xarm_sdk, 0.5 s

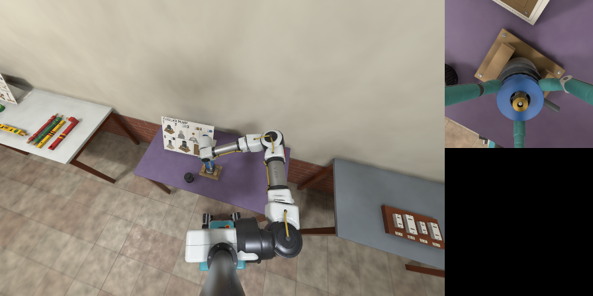R 495 76 145, 0 0 -100, -26 -96 0, 52, tips 0 -30 198, 28 17 199, -29 18 199. Base. Camera 42 -6 1216, 48 -1 -88, -3 -100 0
arm.set_servo_cartesian([494.5, 75.9, 144.9, -180.0, 0.1, -15.2])
arm.set_gripper_position(250)
arm.move_thumb(0.0, -29.9, 198.5)
arm.move_index(28.1, 17.4, 199.2)
arm.move_middle(-28.7, 17.6, 199.3)
base.move(0.0, 0.0, 0.0)

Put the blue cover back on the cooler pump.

arm.set_servo_cartesian([496.2, 73.6, 142.7, -180.2, 0.2, -79.8])
arm.set_gripper_position(179)
arm.move_thumb(0.0, -5.9, 191.5)
arm.move_index(-8.6, -2.9, 185.4)
arm.move_middle(8.3, -1.6, 185.4)
